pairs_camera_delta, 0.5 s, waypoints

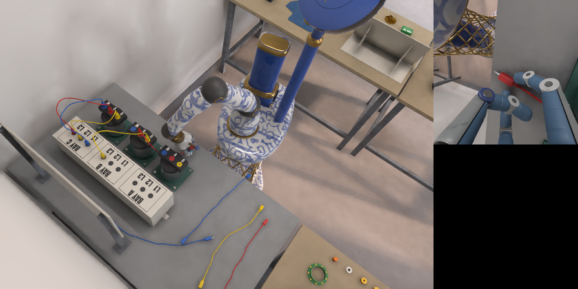R -128 8 1655, 29 27 92, -83 55 11, 33, tips 0 28 102, 19 12 146, -20 12 147. Base. Camera 1488, 8 -48 -87

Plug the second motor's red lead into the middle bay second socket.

position x=+2 y=+3 z=+10 rotation rx=-0.1 ry=-0.1 rz=+0.0 grip=-1 thumb thumb_x=+0 thumb_y=+0 thumb_z=+0 index index_x=+1 index_y=+0 index_z=+1 middle middle_x=+0 middle_y=+0 middle_z=+0 | base forward=+0 left=+0 turn_left=+0.0
